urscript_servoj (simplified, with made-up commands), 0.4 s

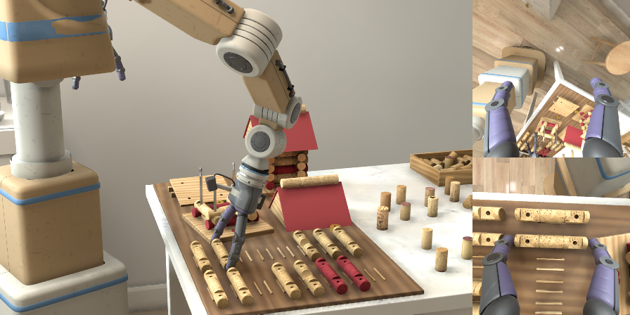R joints 53 40 -103 70 -59 3 52, 229 -335 30, -35 15 -93, 40 92 -1, 126, tips 0 -72 146, 0 71 147. L joints 107 46 -123 128 -66 -3 -3, 299 301 270, 0 0 -100, 98 17 0, 126, tips 0 75 146, 0 -74 147. Torso joints 645. Base. Camera -611 -1517 658, 57 77 -29, 80 -60 -1
right: servoj([0.9250, 0.6977, -1.7967, 1.2155, -1.0346, 0.0577, 0.9090])
right: rq_move(0)
right: set_thumb([0.000, -0.072, 0.146])
right: set_index([0.000, 0.071, 0.147])
left: servoj([1.8722, 0.8057, -2.1525, 2.2253, -1.1569, -0.0537, -0.0462])
left: rq_move(0)
left: set_thumb([0.000, 0.075, 0.146])
left: set_index([0.000, -0.074, 0.147])
set_torso([0.645])
set_base([0.000, 0.000, 0.0000])

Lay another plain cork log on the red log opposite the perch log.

right: servoj([0.9173, 0.6885, -1.7991, 1.1969, -1.0245, 0.0589, 0.9016])
right: rq_move(19)
right: set_thumb([0.000, -0.067, 0.146])
right: set_index([0.000, 0.066, 0.147])
set_base([0.000, 0.000, -0.0002])
